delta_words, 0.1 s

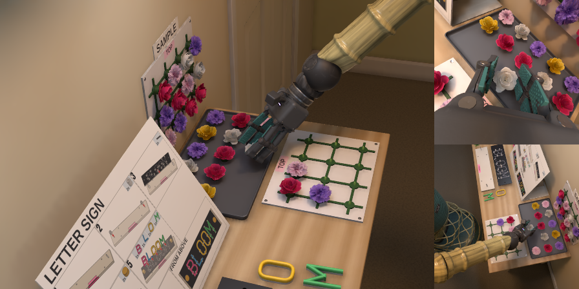R 37 902 1132, -67 71 -21, -29 1 96, 44. Base. Camera 963, -3 62 78, 100 5 0

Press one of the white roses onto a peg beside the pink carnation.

R right 23 up 28 away 4 ccw 2 close 10 B500500500
